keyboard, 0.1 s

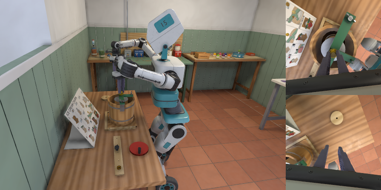R -229 515 1569, 0 100 0, 45 0 89, 34. L -148 556 1250, -1 100 1, 72 0 69, 20. Base. Camera 823, 2 42 91, 100 -4 0

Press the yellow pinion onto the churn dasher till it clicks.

L> a1 f1 x20
